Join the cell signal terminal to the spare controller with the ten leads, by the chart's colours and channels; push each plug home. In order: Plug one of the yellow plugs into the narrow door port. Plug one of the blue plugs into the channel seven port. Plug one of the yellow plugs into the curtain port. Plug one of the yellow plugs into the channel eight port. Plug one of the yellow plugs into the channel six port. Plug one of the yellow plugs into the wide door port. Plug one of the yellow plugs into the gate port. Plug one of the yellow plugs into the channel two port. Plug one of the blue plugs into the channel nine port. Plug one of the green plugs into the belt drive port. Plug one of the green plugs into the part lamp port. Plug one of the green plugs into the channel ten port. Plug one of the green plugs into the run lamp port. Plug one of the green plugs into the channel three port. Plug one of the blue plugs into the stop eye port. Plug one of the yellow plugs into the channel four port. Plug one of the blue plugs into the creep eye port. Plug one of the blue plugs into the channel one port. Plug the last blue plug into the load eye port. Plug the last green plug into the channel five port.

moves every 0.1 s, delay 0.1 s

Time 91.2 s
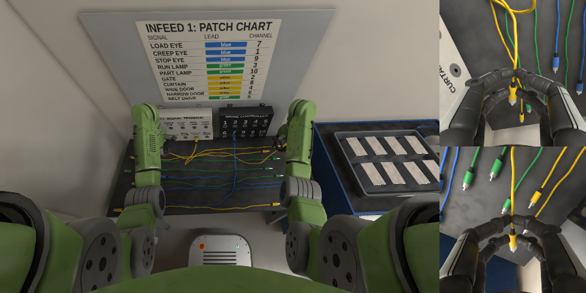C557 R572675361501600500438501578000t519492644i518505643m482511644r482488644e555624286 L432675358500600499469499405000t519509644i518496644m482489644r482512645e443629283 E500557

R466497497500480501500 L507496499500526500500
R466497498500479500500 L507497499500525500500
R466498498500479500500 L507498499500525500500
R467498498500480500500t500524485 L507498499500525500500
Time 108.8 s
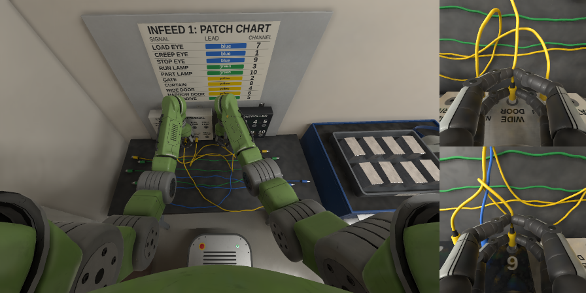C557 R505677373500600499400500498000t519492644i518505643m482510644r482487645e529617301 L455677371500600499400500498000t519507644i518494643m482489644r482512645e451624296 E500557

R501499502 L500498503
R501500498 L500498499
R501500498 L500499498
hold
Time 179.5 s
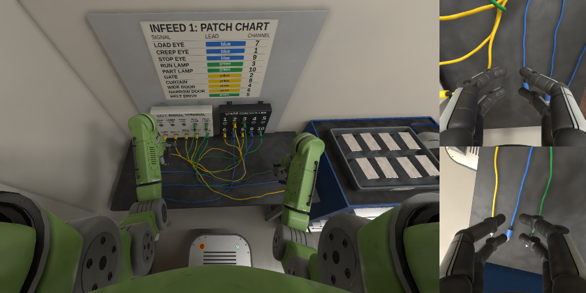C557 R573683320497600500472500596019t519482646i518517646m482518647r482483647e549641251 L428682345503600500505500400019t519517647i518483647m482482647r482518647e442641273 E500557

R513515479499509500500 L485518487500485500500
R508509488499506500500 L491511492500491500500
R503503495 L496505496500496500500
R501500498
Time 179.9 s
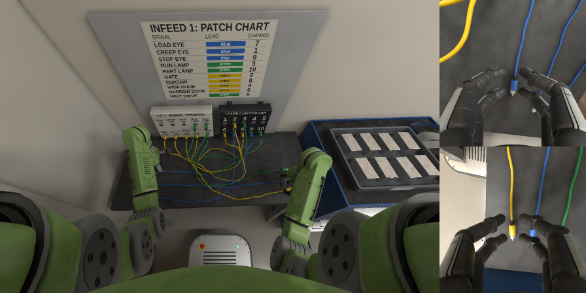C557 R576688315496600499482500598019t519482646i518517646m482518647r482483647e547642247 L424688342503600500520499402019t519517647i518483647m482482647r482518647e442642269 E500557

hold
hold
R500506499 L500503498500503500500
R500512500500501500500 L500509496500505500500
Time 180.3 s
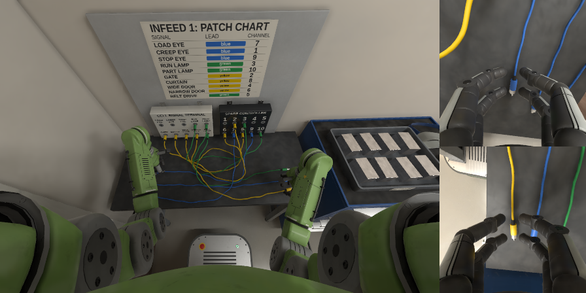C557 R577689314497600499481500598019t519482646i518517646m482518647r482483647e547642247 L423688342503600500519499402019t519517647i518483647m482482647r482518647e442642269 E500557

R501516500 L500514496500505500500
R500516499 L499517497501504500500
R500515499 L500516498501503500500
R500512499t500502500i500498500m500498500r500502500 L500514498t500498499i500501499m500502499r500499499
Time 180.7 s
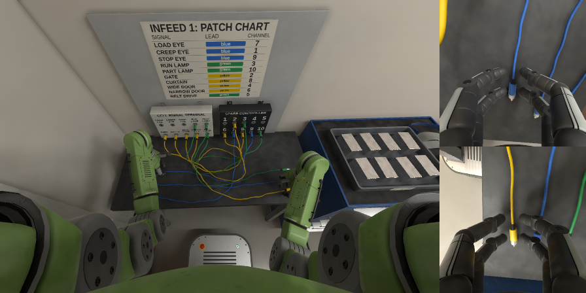C557 R577695314496600499482501598019t519482646i518517646m482518647r482483647e547643246 L423694341503600500513500401019t519517647i518483647m482482647r482518647e442643267 E500557

R500507499t500503499i500495498m500495498r500505498 L500509499t500495498i500506498m500507498r500494498
R500506498t500511496i500483493m500483493r500518493 L500506498t500491497i500512496m500512496r500489496
R500506499500500500500t500516493i500476489m500475489r500526489 Lt500488495i500517493m500518493r500482493
Rt500521489i500471483m500468482r500532482 Lt500482491i500525486m500527486r500473486
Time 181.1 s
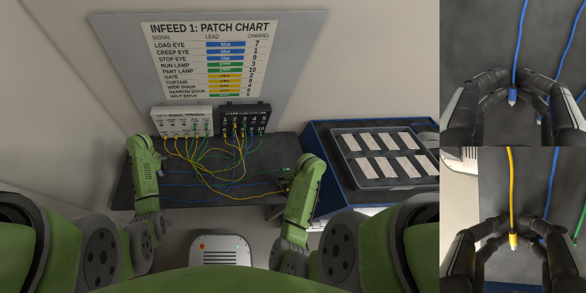C557 R577697316497600499482500598002t519489644i518507643m482512644r482488644e547644247 L423697342503600501512501401004t519511645i518491644m482488645r482513645e442643268 E500557

Rt500522487i500470480m500462476r500538476 Lt500476486i500533478m500538475r500461476
Li500532478r500462476
hold
Rt500522487m500464477 Lm500538476
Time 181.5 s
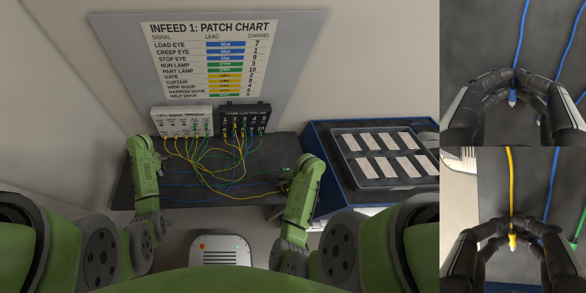C557 R577697315498600500483500598000t519491643i518504642m482511644r482488644e547644246 L423697341503600501513501401000t519507644i518495643m482489644r482512644e442643268 E500557

hold
hold
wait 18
R499495499 L501494499499500500500
R499485499500499500500 L502483499499501501500
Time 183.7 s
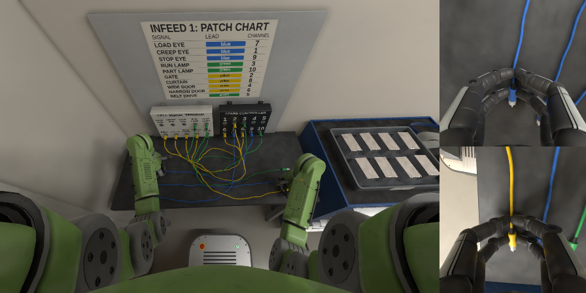C557 R577696315498600499483500598000t519491643i518504642m482511644r482488644e547644246 L423696341502600500512500401000t519507644i518495643m482489645r482512644e442643267 E500557

R497473504501497498500m500463476r500538476 L505470504500505502500t500477486m500538475r500462476
R494467510501494498500 L508463507500512502500i500531478
R488467521500488499500 L513463511500519501500r500462475
R483470531500482500500t500523487i500470480r500539475 L517467515500524500500
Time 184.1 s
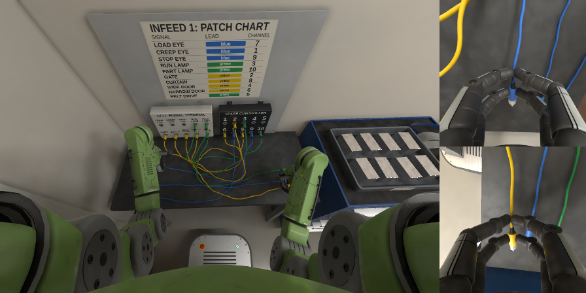C557 R574684320500600500473500596000t519491643i518504642m482510644r482488645e548642250 L426683344500600500497500400000t519507644i518495643m482489645r482512645e443641271 E500557

R480471537500479500500 L518471518499526500500
R479472538500478501500e505480535 L519473519499527500500e501493515
R479472537500478501500i500470478m500462475r500539474 L519474517500527500500
R479473535500477500500 L518476515500527499500
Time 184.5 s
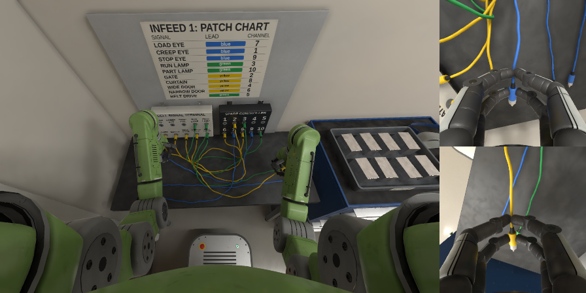C557 R565671337500600499442500581000t519491644i518504642m482511644r482488645e551635263 L435670351499600500455500411000t519507644i518495643m482489645r482512645e444637279 E500557

R478475533500476500500i500469478 L517479513499526499500
R478478531501475500500 L518481512500526500500
R478482530501476501500t499524486 L518483512500527500500
R479485529501476501500 L518485512500527500500
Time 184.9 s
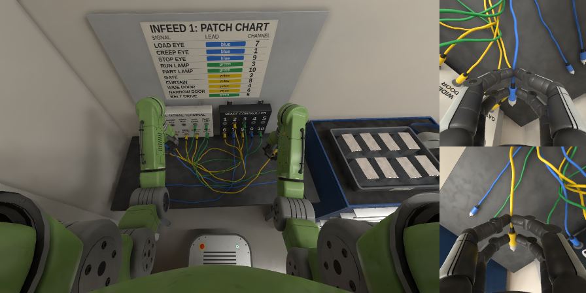C557 R557664349500600499419501559000t519491644i518504643m482511644r482488645e550627277 L442664357500600500428499431000t519507644i518495643m482489645r482512645e446629285 E500557

R479487527500476500500 L518487512500526499500
R479488526501475500500r500540474 L518489511501526499500
R479488525501475500500 L518489510501527500500
R480488524501476501500 L517489510501526500500
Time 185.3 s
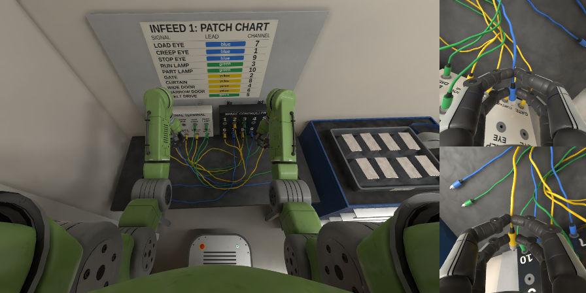C557 R548659361501600499404501527000t519492644i518504643m482511645r482489645e547620287 L449659361500600500407500463000t519507644i518495643m482489645r482512645e448624289 E500557

R482491524501478501500r500540473 L516491512500525500500
R485496524501481500500m500461474 L513495514500522500500
R490502521501487500500 L509500516500516500500
R496505516501493500500 L503505515500509500500
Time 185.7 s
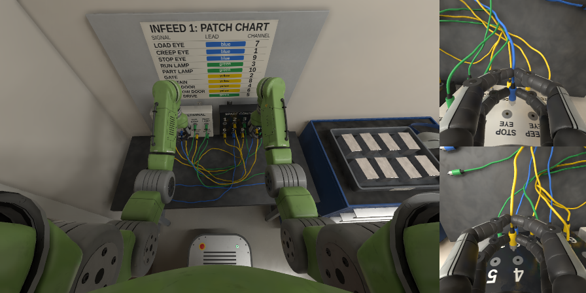C557 R542658371500600499400500500000t519492644i518504643m482511645r482489645e544616297 L455657368500600499400500494000t519507644i518495643m482489645r482512645e451620295 E500557

R500504508 L501504509
Re500485501 L500501502501501499500e500482498
Re500485499 Le499479494
R500498497
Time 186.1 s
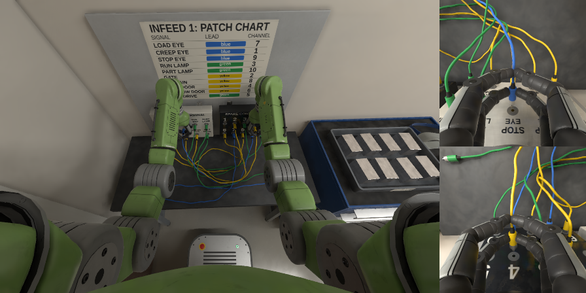C557 R542659373500600500400500498000t519492644i518504643m482511645r482489645e544616298 L455659370500600499400500497000t519507644i518495643m482489645r482512645e451614295 E500557

hold
hold
Re500484500
hold
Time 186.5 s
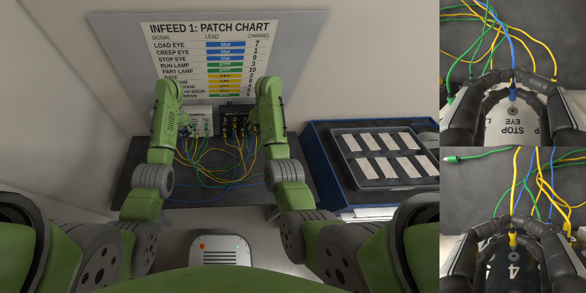C557 R542659374500600500400500498000t519492644i518504643m482511645r482489645e544616299 L455659370500600500400500497000t519507644i518495643m482489645r482512645e451614295 E500557

hold
L499499498
L499499498500500501500
hold
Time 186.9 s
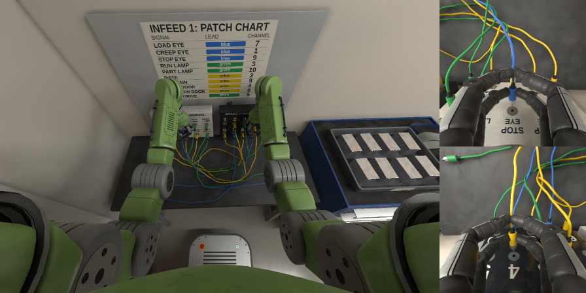C557 R542659374500600500400500498000t519492644i518504643m482511645r482489645e544616298 L455659370500600500400500497000t519507644i518495643m482489645r482512645e451614295 E500557

hold
hold
R499499501500501500500 L500499502
R498498503500502500500 L500498504500501500500
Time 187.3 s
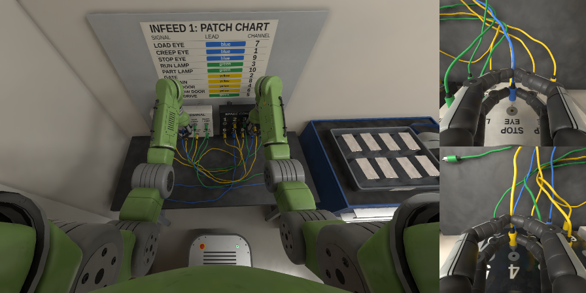C557 R542659374500600500400500498000t519492644i518504643m482511645r482489645e544616299 L455659371499600500400499497000t519507643i518495643m482489645r482512645e451614296 E500557

R499498505 L499498505
R500498504 L499498504
R500499504 L500499504
R500499504 L500498504
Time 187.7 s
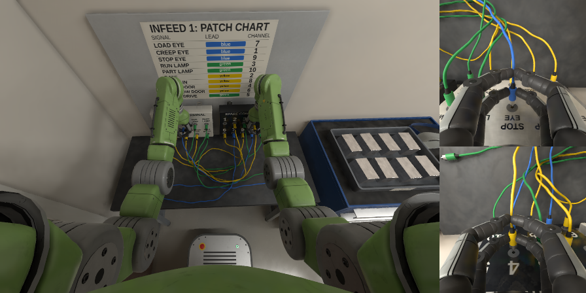C557 R541658376500600500400500500000t519492644i518504643m482511645r482489645e544614301 L455658373500600499400500498000t519507643i518495643m482489645r482512645e451613298 E500557

R500499504 L500499504
R499499506 L500500506
R499499508 L500500508
R500500509 L499499510
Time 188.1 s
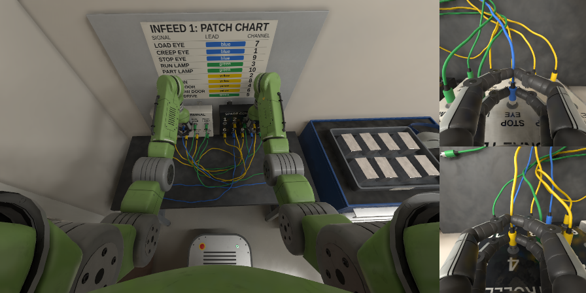C557 R541658379500600500400500500000t519492644i518504643m482511645r482488645e544613305 L455658376499600499400499498000t519507643i518495643m482489645r482512645e451612302 E500557

R500499510 L499499511
R499499511 L499499512
R500499511
R500500507
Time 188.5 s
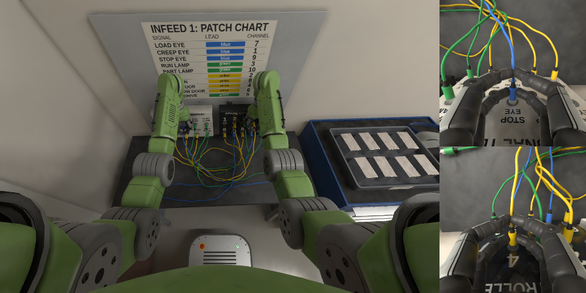C557 R541658382500600499400500500000t519492644i518504643m482510645r482488645e544612308 L455658379500600499400500498000t519507643i518495643m482489645r482512645e451611305 E500557

R500500502 L500500503
R500500498 L500500499
R500500498 L500500499
L500499499
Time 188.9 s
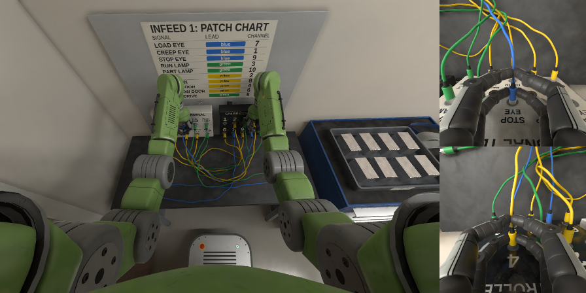C557 R541658379500600500400500500000t519492644i518504643m482511645r482488645e544613304 L455658376500600499400500498000t519507643i518495643m482489645r482512645e451612301 E500557

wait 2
Rm500462475 Li500531479
Rt499517491i500478487m500470483r500531482 Lt499484492i500522487m500529484r500471484
Rt499503499i500497499m500490496r500511495 Lt499499499i500504498m500510496r500489496
Rt499492502i500511503m500505501r500496500 Lt499509502i500490503m500495501r500504501
Rt499491502i500514504m500507501r500494501 Lt499510503i500487504m500493502r500506502
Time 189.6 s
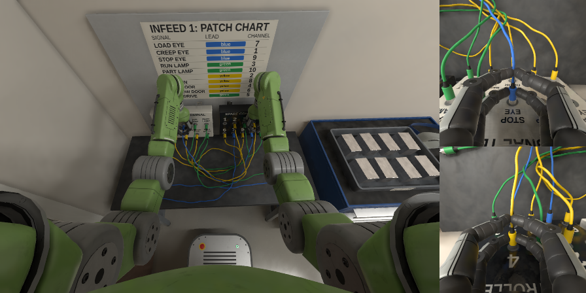C557 R541658379500600500400500500000t519491645i518505643m482511645r482487646e544613304 L455658376499600500400499498000t519509644i518494643m482488645r482513645e451612301 E500557

Rt500490502i500515504m500507501r500494501 Lt500510503i500486504m500493502r500506502
Rt500496501i500507502m500505501 L500500499t500504501i500494502m500495501r500504501
Ri500501500m500501500r500499500 Li500499500m500499500r500501500
R500497497t500501500 L500497497t500499500
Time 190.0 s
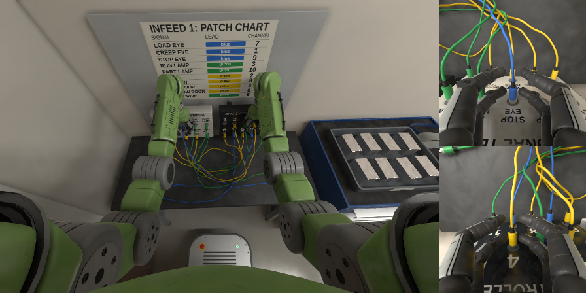C557 R541659379500600500400500500021t518482647i518519647m482518646r482482647e544613303 L455658376499600499400499498021t518518647i518481647m482482647r482518647e451612300 E500557

R500491493500502500500m500499500r500501500 L500490493501498500500
R501485489500504500500 L499484488500496500500r500499500
R507486482500510500500 L493486481500489500500
R513492477500517500500 L485493476500482500500
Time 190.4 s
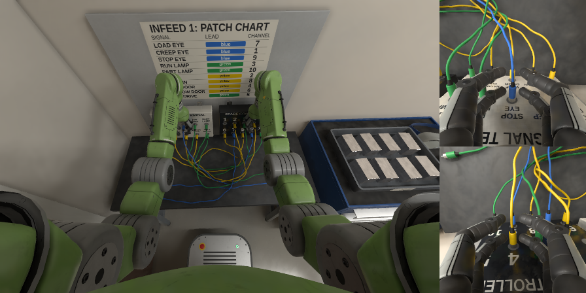C557 R542655376500600500400500504019t518482647i518518647m482518646r482482647e545613300 L454654373500600500400500494020t518518647i518482647m482482647r482518647e450612297 E500557

R518501475499522500500 L479502474500476500500
R520507475499525500500 L477508475499474500500
R521511476499526500500 L476511476499473500500e491508481
R522513476499526500500 L476512477499473500500
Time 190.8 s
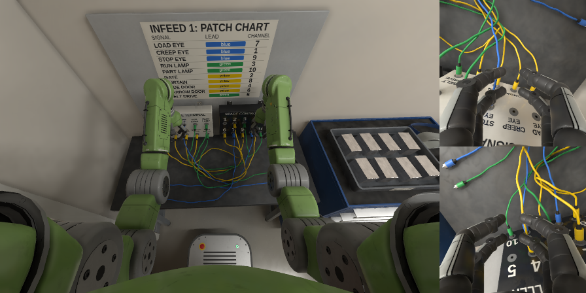C557 R549656366500600500407500535019t518482647i518518647m482518646r482482647e548619292 L446656363500600500408500460020t518518647i518482647m482482647r482517647e447617288 E500557

R522514475499526500500 L476513476499473500500
R522515474500525500500 L476515474499473500500
R522516473500525500500 L475516472500474500500e494511477
R521520470499526500500 L475519470500474500500
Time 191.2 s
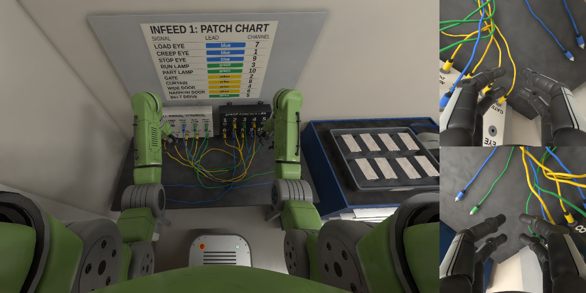C557 R558662356500600500426500567019t518482647i518518647m482518646r482482647e551627282 L435662353500600500430500428020t518518647i518482647m482482647r482517647e444623278 E500557

R521524468499526500500 L475523469499474500500
R522527467499525501500 L475527467499474499500
R523530466499524501500 L475531465499474499500
R522532466499524501500 L476533464499475499500
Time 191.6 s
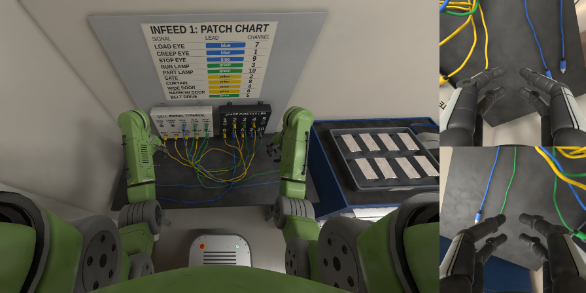C557 R567673343498600500455500589019t518482647i518518647m482518646r482482647e553636270 L425672341502600500462500407020t518518647i518482647m482482647r482517647e442631267 E500557

R521532466499523500500 L476533465500476500500
R519529469500521500500 L478530468500478500500
R515523475500517500500 L483523474500483500500
R510516482500512500500 L488516482500488500500
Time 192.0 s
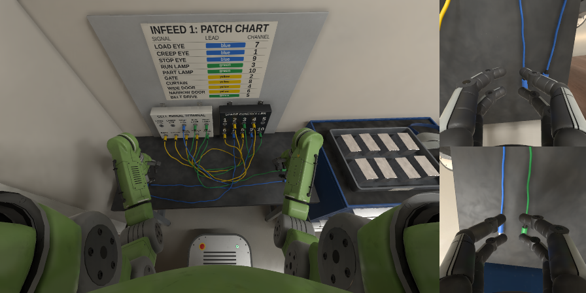C557 R575686330497600500486500599019t518482647i518518647m482517646r482482647e552642259 L415686327503600500495500400020t518518647i518482647m482482647r482517647e443637257 E500557

R505508491500506500500 L494508490500493500500
hold
hold
L500500500
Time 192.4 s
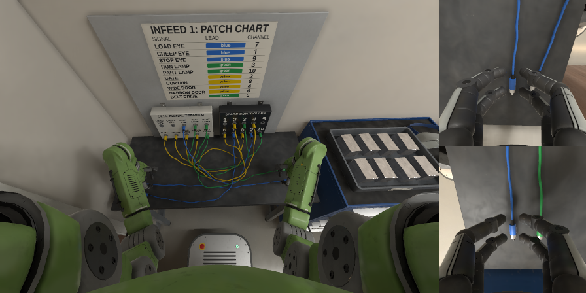C557 R577689327497600500494500600019t518482647i518518647m482517646r482482647e551642257 L413689324503600500504500400020t518518647i518482647m482482647r482517647e444638255 E500557

hold
R500500498 L500500499
R500506498500499500500 L500505499
R500512498 L500512499
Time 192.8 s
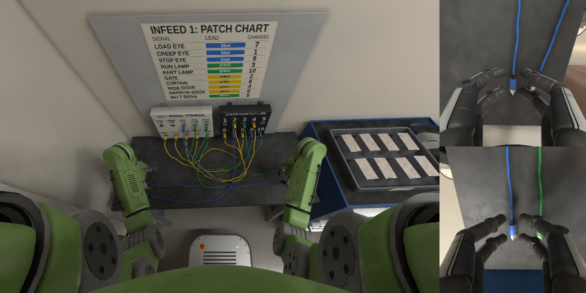C557 R577689327497600500493500600019t518482647i518518647m482517646r482482647e551642257 L413689324503600500503500400020t518518647i518482647m482482647r482517647e444638255 E500557

R500515499500498500500 L500516499
R500516499 L500516499
R500514499 L500514499
R500512499t500502500i500498500m500498500r500502500 L501512499t500498500i500503500m500503500r500498500
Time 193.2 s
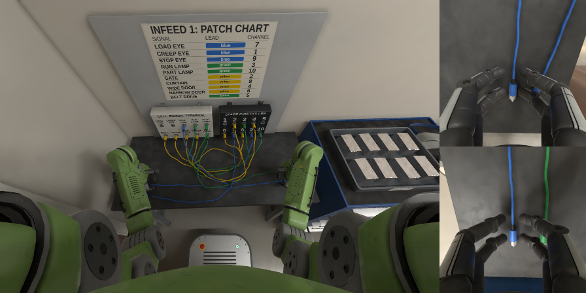C557 R577696327497600499491501600019t518482647i518518647m482517646r482482647e551643256 L413696324503600500503500400020t518518647i518482647m482482647r482517647e444639255 E500557

R500507499t500505498i500492497m500493497r500508497 L501508498t500495498i500507498m500507498r500493498
R500506498t500513495i500481492m500482493r500519493 L501506497t500489496i500514495m500514495r500485495
Rt500519491i500473486m500473487r500528487 L501506498t500483493i500523489m500524489r500476489
Rt500524486i500468479m500465478r500535478 Lt500478488i500531481m500533481r500467481
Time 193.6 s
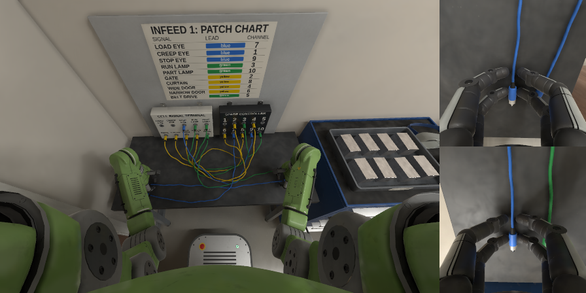C557 R577698328497600500492500600000t518491644i518506642m482512644r482488644e551644257 L413698325502600501503501400000t518508644i518493643m482488645r482512645e444640256 E500557

Rt500523486i500469479m500463476r500537476 Lt500477486i500532478m500539475r500461475
hold
Rm500464477r500537477
hold
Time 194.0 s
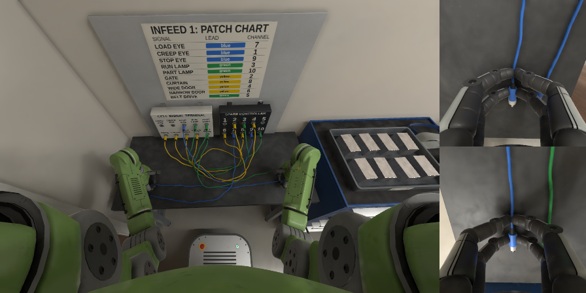C557 R577698328498600500492500600000t518492643i518506642m482511644r482489644e551644256 L413698325502600501503500400000t518507643i518494643m482489644r482512644e444640255 E500557

hold
R499494499 L501496499
R498483500500500499500 L501487500499501500500
R493471504500497498500 L502475503500503502500i500531478
R486465507500493498500m500463476 L504468507500507502500
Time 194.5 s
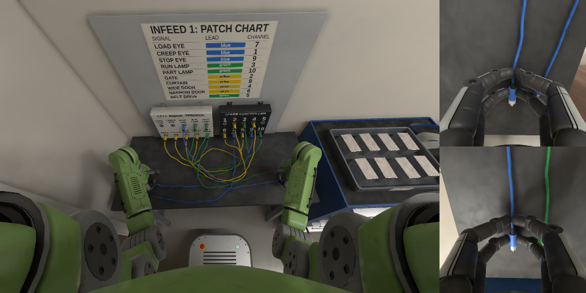C557 R576692327499600500490500600000t518492643i518506642m482512644r482489644e551643256 L413693324501600500501500400000t518507643i518494643m482489645r482511645e444639255 E500557

R475464513500488499500 L509467514500513501500
R466467519500484500500r500537476 L513469522500519500500
R462468523500482501500 L514471527500523500500
R461469523499481501500 L514473528500524500500
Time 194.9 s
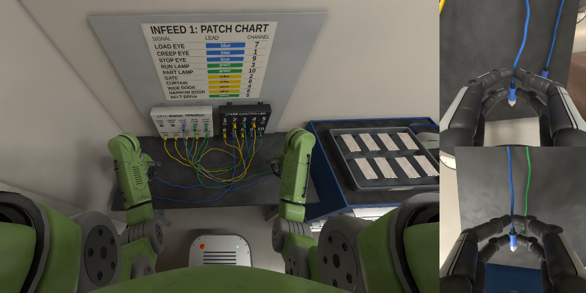C557 R563678335500600500470500595000t518492643i518505642m482511644r482489644e550639263 L418680333500600500477500403000t518507643i518494643m482489645r482511645e442634262 E500557

R461470523500481500500 L515474527500524500500t500478486
R460470522500480500500 L515475525500523500500
R460472522500478501500 L515477522500523500500
R459475523500476501500 L515479521500523499500
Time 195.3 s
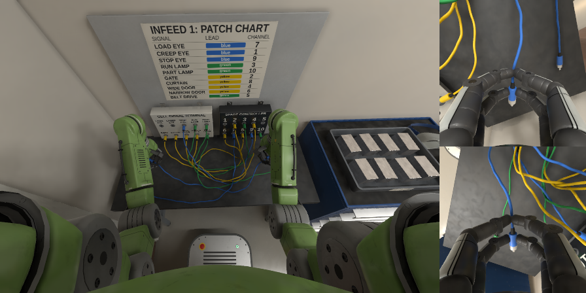C557 R547666345501600500443501582000t518492643i518505642m482511644r482489644e547631273 L424670344499600500445499416000t518507643i518494643m482489645r482511645e442628271 E500557

R459480523500475501500 L515483521500523499500
R460483524500474501500 L515485521500524500500
R461486524501474501500 L515487519500524500500
R462488523501474501500 L515487518501523500500
